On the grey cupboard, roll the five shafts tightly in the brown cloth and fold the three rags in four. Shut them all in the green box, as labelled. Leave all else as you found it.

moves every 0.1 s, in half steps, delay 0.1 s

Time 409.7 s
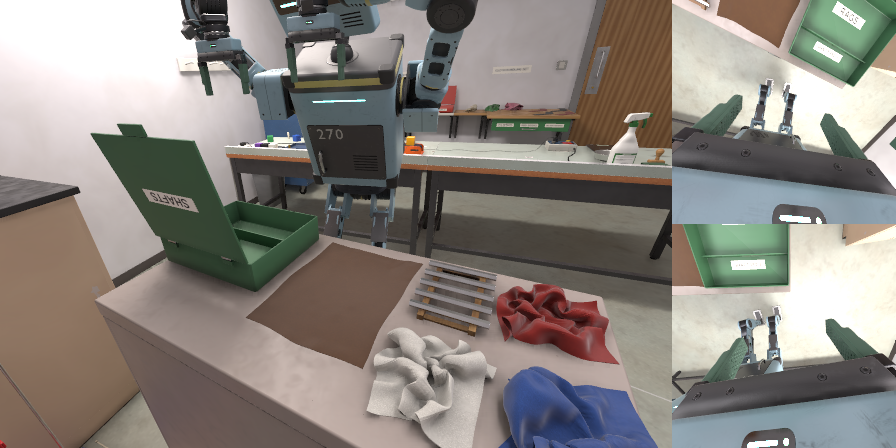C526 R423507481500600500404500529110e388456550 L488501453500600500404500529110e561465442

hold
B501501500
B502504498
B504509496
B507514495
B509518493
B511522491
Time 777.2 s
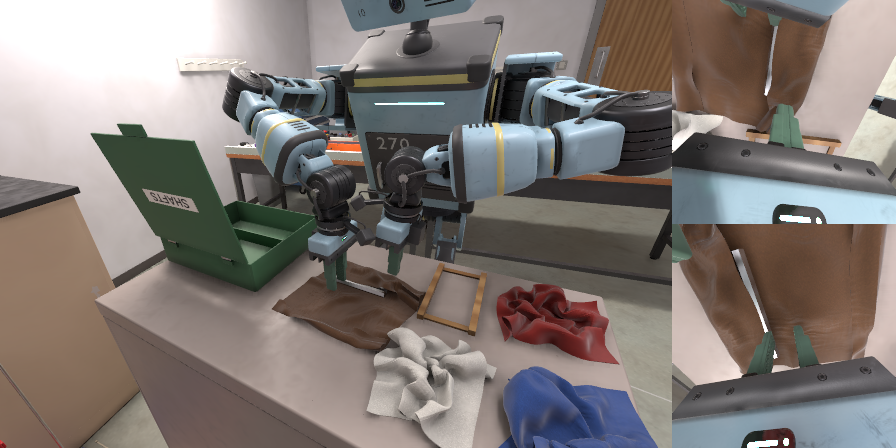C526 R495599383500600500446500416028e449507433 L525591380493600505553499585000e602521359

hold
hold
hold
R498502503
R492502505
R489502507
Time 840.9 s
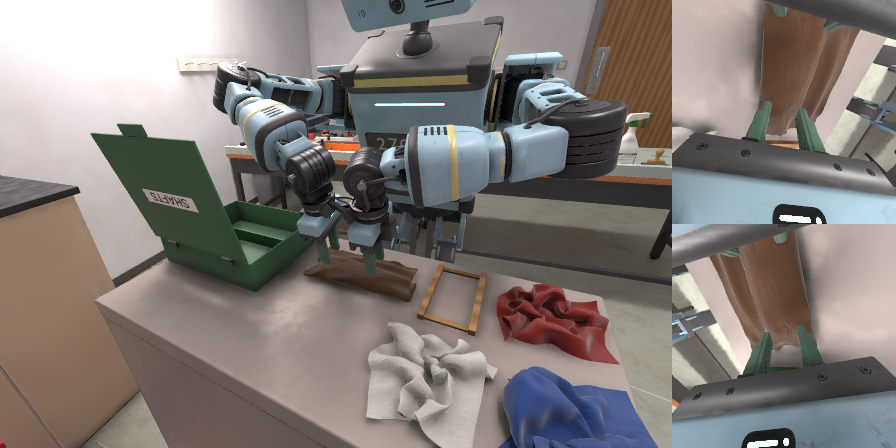C526 R493589399509598517454519413035e441501441 L518590386508598515545483587035e588522361

R516500531483500508500 L526502523483502508500
R516500531482500510500 L527502524483502508500
R516500527482500510500e509472501 L526502523485500509500
R510502518490500505500e507478500 L514500516491500506500
Re503496499
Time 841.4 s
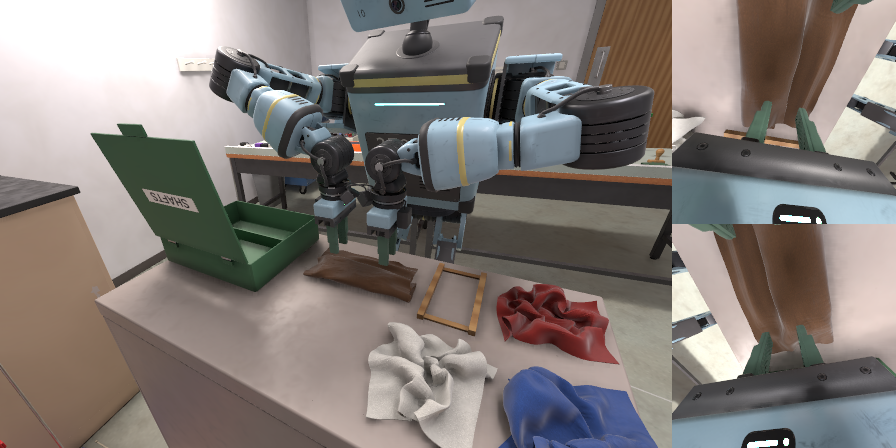C526 R497590407500600500453500411035e442494442 L524591393500600500547500588035e592519360

hold
hold
hold
hold
R504512512 L505512508
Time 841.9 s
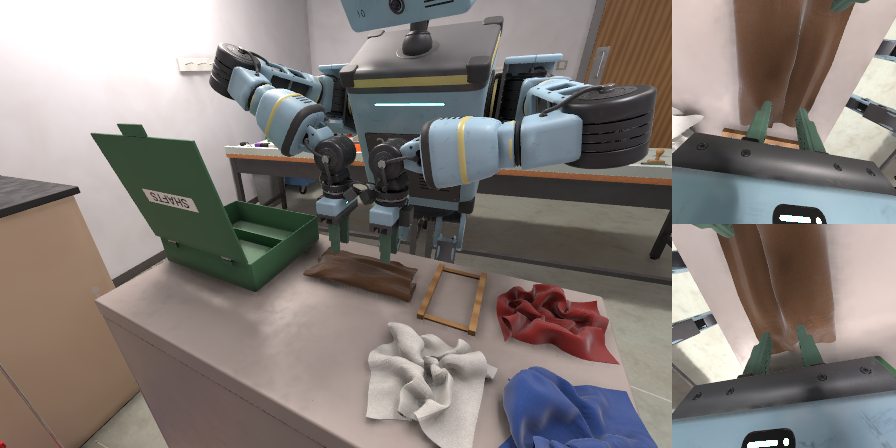C526 R497590407500600500453500412035e442494442 L524590393500600500547500588035e592519360

R508522521500500500497 L509524515500500500497
R510526525 L512528519
R512526526 L512526519
R511526528 L511526521
R510524525502502501500e509510489 L509526520
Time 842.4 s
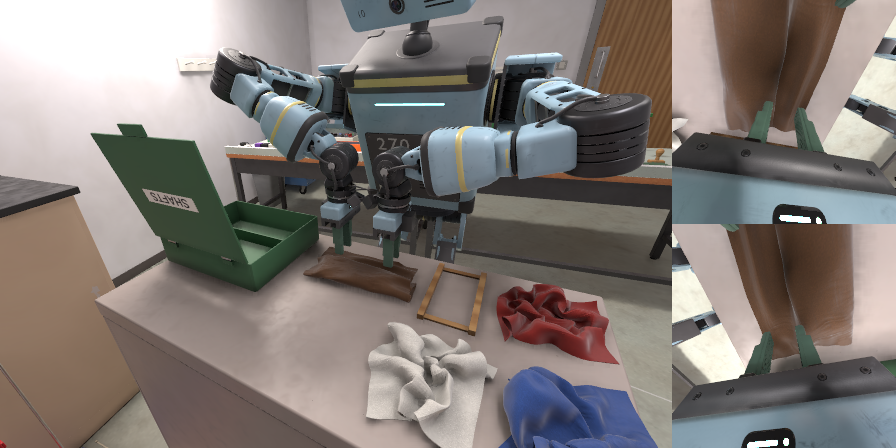C526 R500596413500600500453500412032e442498440 L527597397500600500547500588032e592524361

R507522516e509510489 L505522510
R501516506500500500500e503508495 L502516504
R499514502 L500516500
R498512499 L498512499
L500508500500502500497
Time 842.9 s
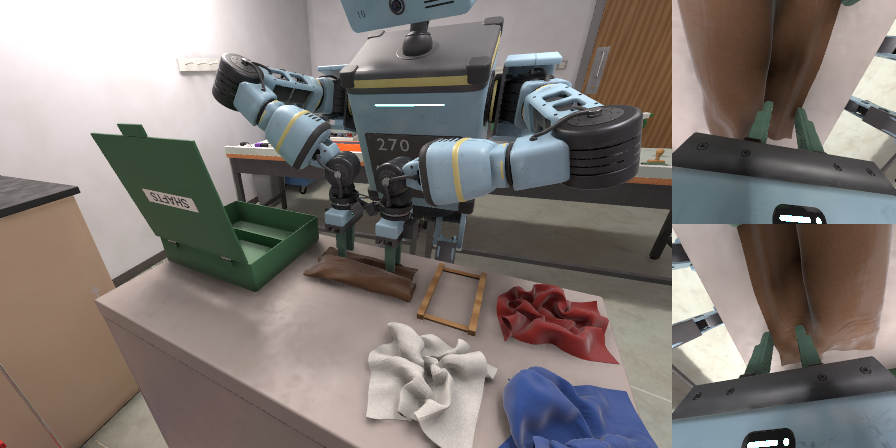C526 R501600416500600500453500412032e443500439 L528602399500600500547500588032e591526361

L500502500500502500496
L500500500
L500500500500498500503
R500502500
hold
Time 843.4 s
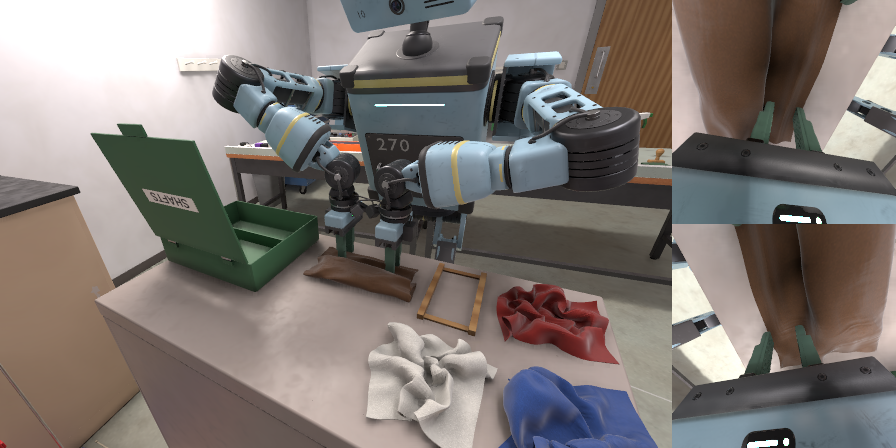C526 R501601416500600500453500412032e443501439 L528603399500600500547500588031e591527361

hold
R500500500500500500497
R500500500500500500496
R500500500500500500490
R500502500500500500503 L500502500
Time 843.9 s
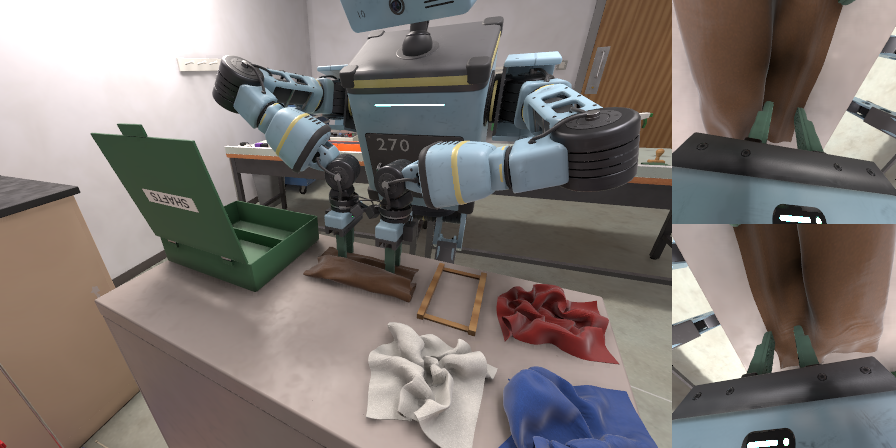C526 R501602416500600500453500412022e443501439 L528603399500600500547500588031e591527361

R500504500 L500504500
R500504500 L500506500
R500504500 L500506500
R500506500
hold
R500506500
R500506500500500500494 L500506500500500500494
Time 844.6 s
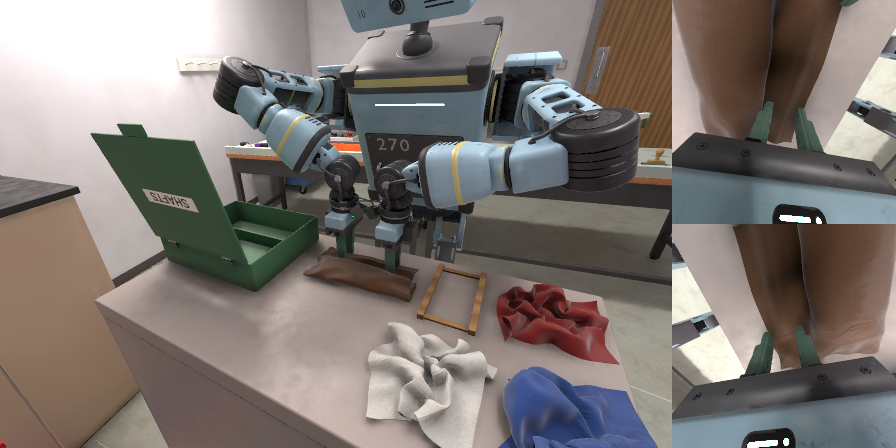C526 R501602416500600500453500412031e443501438 L528603399500600500547500588031e591527361

R499504497 L499506497
R498504496500500500495 L498506496500500500497
R496504495 L499504494
R496506495500500500496 L499504494498500499495
R496506495 L497506493
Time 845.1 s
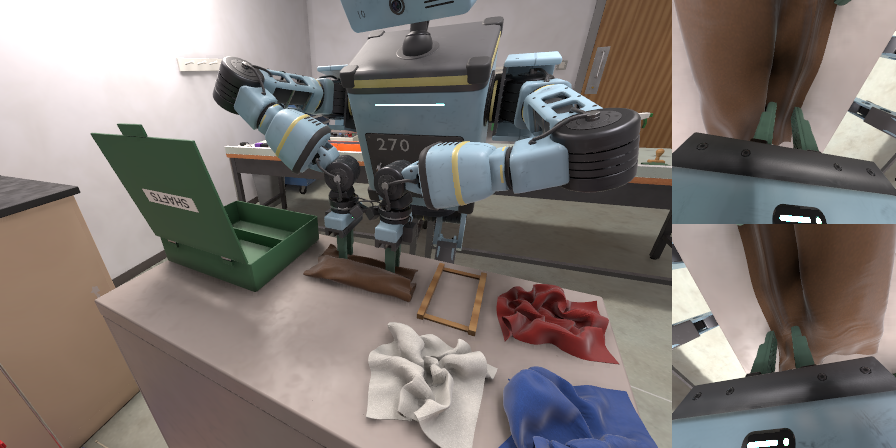C526 R500602415500600500453500412018e443501439 L528603398500600500547500588018e591527361

R496504495500500500496 L496506495500500500497
R496504495 L499504494
R497504493500500500496 L499504494500500500495
R497504493 L499506494
R496506495500500500497 L497506493500500500497
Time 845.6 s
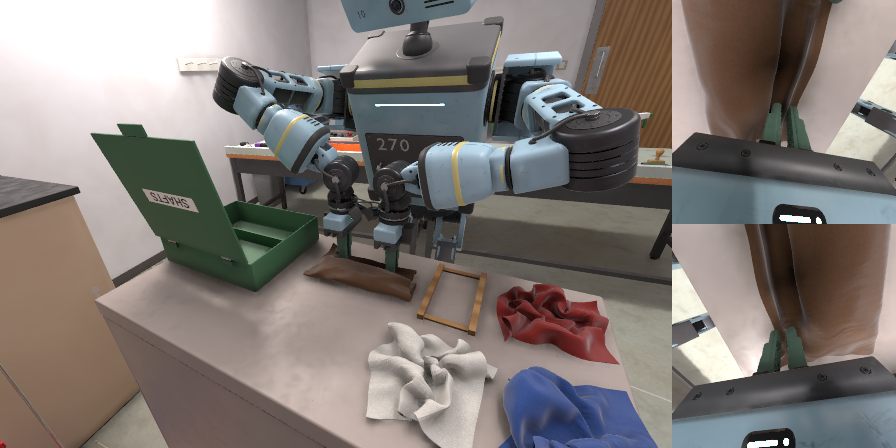C526 R500602414500600500453500412010e443502439 L527603397500600500547500588010e591527361

R496504495
R496504495499500502497 L499506494498500499497
R496506495 L497506493
R496506495
R496504495 L499506494
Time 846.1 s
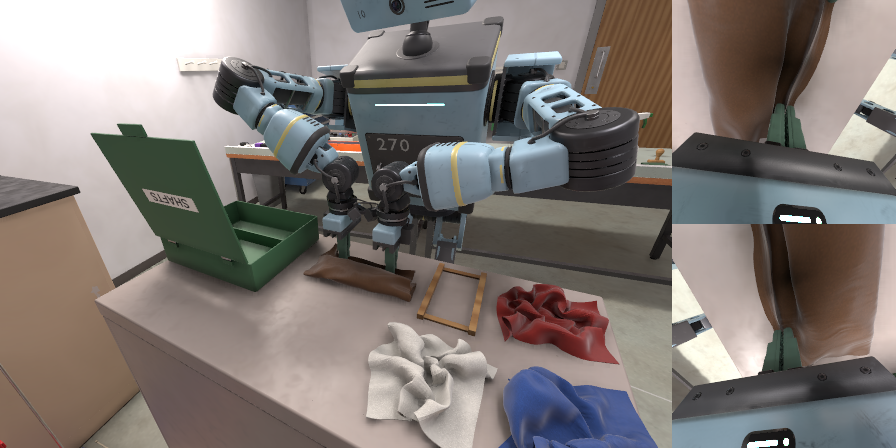C526 R499602413500600500453500412002e443502439 L526603396500600500547500588002e591527361

R496504495 L499506494
R496506495
L499506497
hold
R498504499
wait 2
R497490498 L501492498
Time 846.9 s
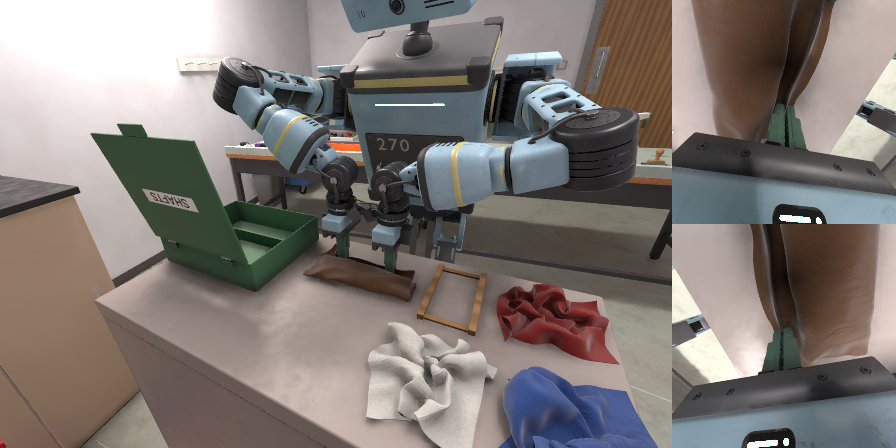C526 R499602413500600500453500412002e443502439 L526603396500600500547500588002e591527361

R498474496 L499478497
R499466497501502498500 L499468497501502503500
R498464499 L499466497
R492454486500500500500 L493458489500500500500
R487446473e494464517 L486450477
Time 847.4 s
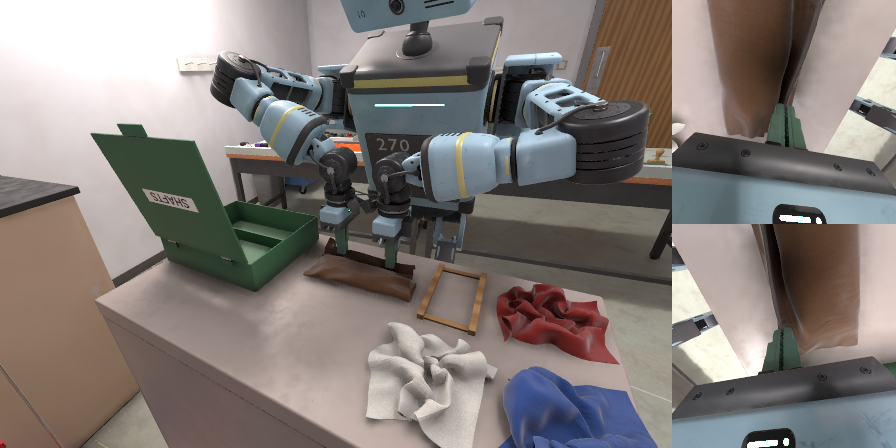C526 R498594412500600500452500412002e441496442 L526596395499600500548500588002e592523360

R481442467e495464518 L485446472
R480444464e498470515 L484448466
R477458457 L481462459
R470462443 L471464449
R465474440 L470474446
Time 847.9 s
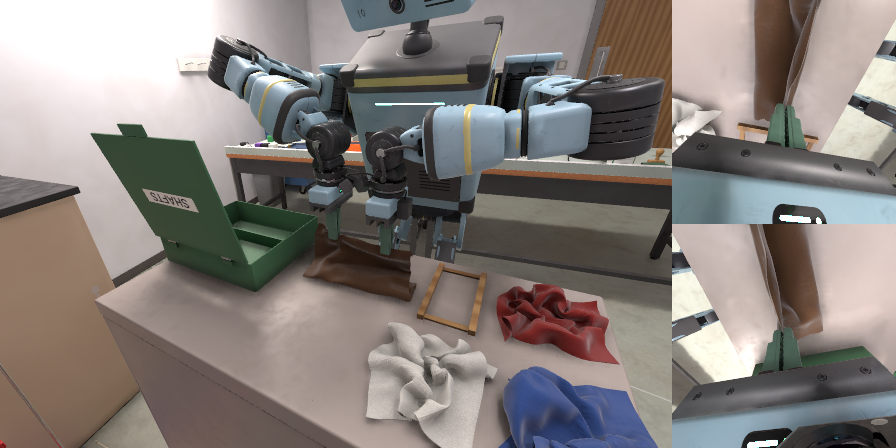C526 R493580401500600500453500412002e440490445 L521582385500600500547500588002e592515360

R466476438 L470476443e489484502
R466490438497500501500 L470490443497500501500e483490504
R467504436496500502500 L469506445496500502500e481502504
R467514436495500504500 L468512442496500502500e481508504
R466516438495500504500e516518479 L468514442496500502500e480510506
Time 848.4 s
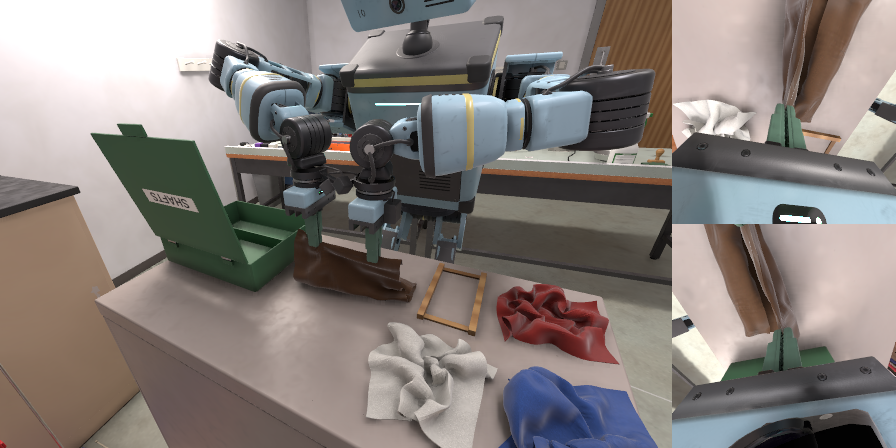C526 R483577384500600499453499412002e442494442 L512580370499600499547502588002e588514361

R469528445493500503500e516524479 L471526449493500503500e480516506
R473542450493500503500e514532478 L476538456492500505500e482520505
R477550455493500503500e514538478 L478546460492500505500
R477548457492500505500e514534481 L478546460493500503500
R483550468 L483546470496500502500
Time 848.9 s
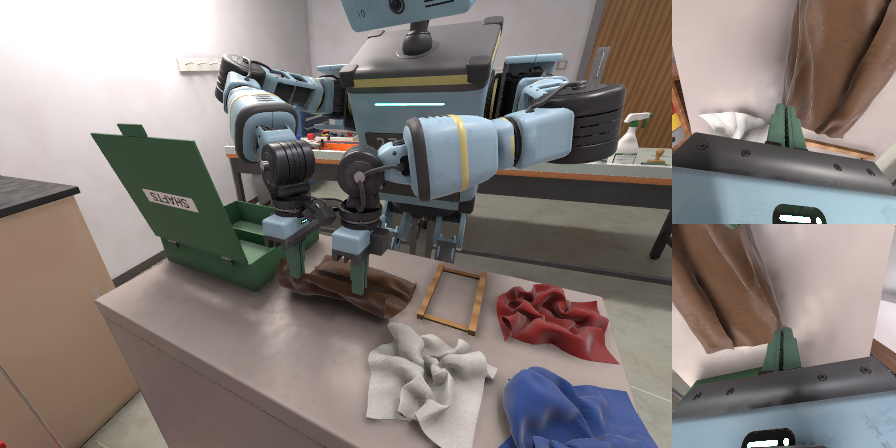C526 R476587369497600494453493412002e446503436 L505589356496600493547508588002e582520363

R488548481496500502500 L488544481496500502500
R492548486 L492544486
R492542486497500501500 L493540489499500502500
R495526490 L495524492499500502500
hold
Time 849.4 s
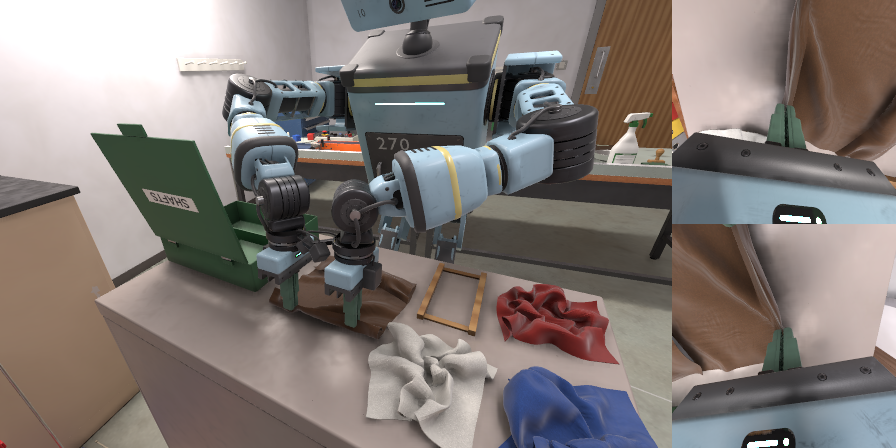C526 R473599364496600491453490412002e449511433 L503600351495600492547510588002e579527365

R502500501
L502500501
hold
hold
R503478507 L503482507
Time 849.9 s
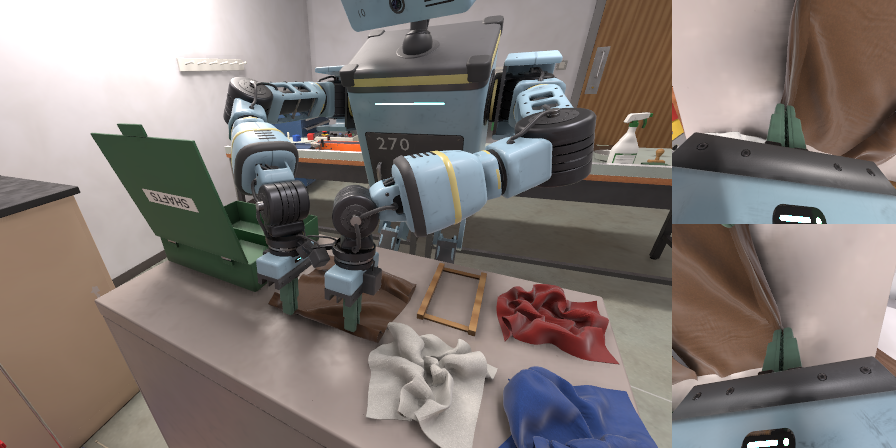C526 R473600364495599491453490412002e449511433 L503601351495599491547510588002e579526365

R506456513503500499500e493468507 L506462513503500499500
R508446514504500498500e496460507 L506452513504498498500
R511450516504500498500 L508456514505498496500
R514448523504500498500 L512454519504500498500
R517444530504500498500 L516452527504500498500e514468492
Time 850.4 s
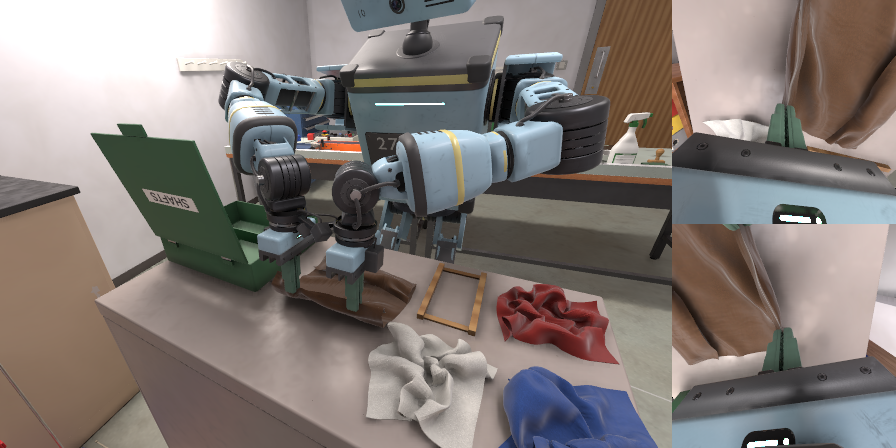C526 R475586369497600494453493412002e446502436 L505589355496600494547507588002e582520363

R516442534506500499500 L517450530504500498500e513466494
R518444535506500499500 L517452532505500496500
R522452540505500496500 L520458536505500496500
R527462548505500496500 L523466543506500499500
R527464550504500498500e490466524 L523468545506500499500
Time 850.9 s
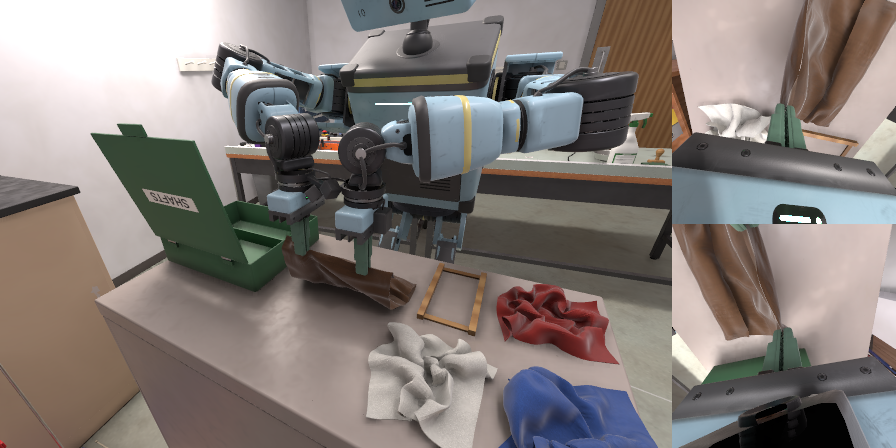C526 R481572379499600498453498412002e443492442 L510577365499600498547503588002e587513361

R529466551504500498500e493466522 L525470547504500498500
R530476557502500501500e492468523 L528478549500500500500
R533486561496500502500e493472522 L528488553497500501500
R534490562494500501500e495470523 L530494554494500501500
R534494562494500501500e497474519 L530496554493500503500
